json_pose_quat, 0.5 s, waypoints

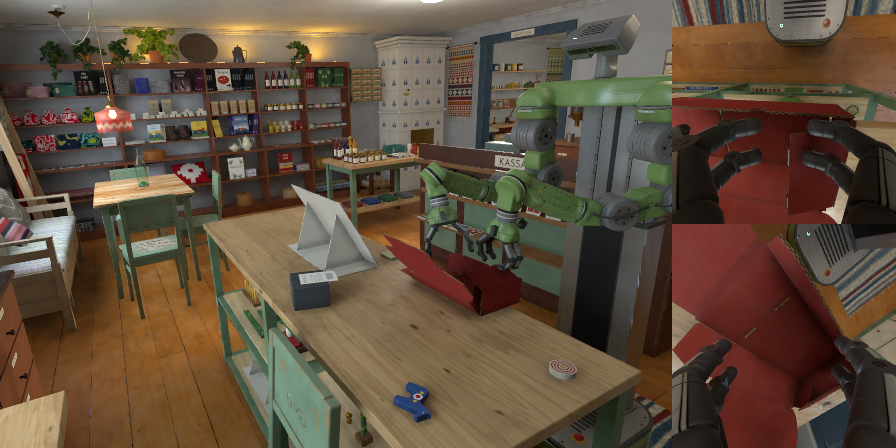R 509 -160 108, 1 35 -94, -77 60 22, 116, tips 18 -67 146, 18 65 147, -18 66 146, -18 -66 147. L 454 -19 96, 3 -14 -99, 3 99 -14, 45, tips 18 30 131, 18 -30 131, -18 -31 131, -18 28 130. Base. Camera 1427 818 607, -44 -85 -29, -88 47 -5
{"right": {"position": [0.509, -0.160, 0.108], "rotation": [0.077, -0.417, 0.892, 0.158], "gripper": 0.116, "thumb": [0.018, -0.067, 0.146], "index": [0.018, 0.065, 0.147], "middle": [-0.018, 0.066, 0.146], "ring": [-0.018, -0.066, 0.147]}, "left": {"position": [0.454, -0.019, 0.096], "rotation": [0.018, 0.012, 0.997, -0.068], "gripper": 0.045, "thumb": [0.018, 0.030, 0.131], "index": [0.018, -0.030, 0.131], "middle": [-0.018, -0.031, 0.131], "ring": [-0.018, 0.028, 0.130]}, "base": [0.000, 0.000, 0.000]}

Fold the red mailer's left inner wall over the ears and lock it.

{"right": {"position": [0.523, -0.132, 0.107], "rotation": [0.044, -0.166, 0.943, 0.284], "thumb": [0.018, -0.066, 0.147], "index": [0.018, 0.066, 0.147], "middle": [-0.018, 0.065, 0.147]}, "left": {"position": [0.452, -0.019, 0.095], "rotation": [0.018, 0.012, 0.997, -0.069], "index": [0.018, -0.031, 0.131], "middle": [-0.018, -0.030, 0.130], "ring": [-0.018, 0.032, 0.132]}, "base": [0.000, -0.001, 0.000]}
